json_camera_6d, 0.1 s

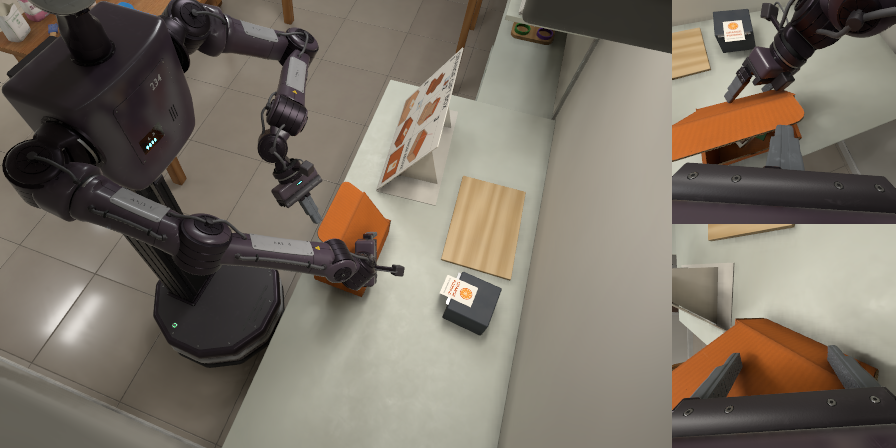R 99 85 1233, 25 -11 96, 1 99 11, 104. L -49 -15 1129, 46 79 42, -71 61 -37, 0. Base. Camera 1996, -1 -52 -86
{"right": {"position": [0.099, 0.085, 1.233], "rotation": [0.967, 0.017, -0.254, 0.012, 0.994, 0.110], "gripper": 0.104}, "left": {"position": [-0.049, -0.015, 1.129], "rotation": [0.540, 0.126, -0.832, -0.706, 0.606, -0.366], "gripper": 0.000}, "base": [0.000, 0.000, 0.000]}

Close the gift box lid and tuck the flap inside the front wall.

{"right": {"position": [0.099, 0.084, 1.233], "rotation": [0.967, 0.017, -0.253, 0.011, 0.994, 0.110], "gripper": 0.104}, "left": {"position": [-0.045, -0.008, 1.133], "rotation": [0.540, 0.125, -0.833, -0.706, 0.606, -0.367], "gripper": 0.000}, "base": [0.000, 0.000, 0.000]}
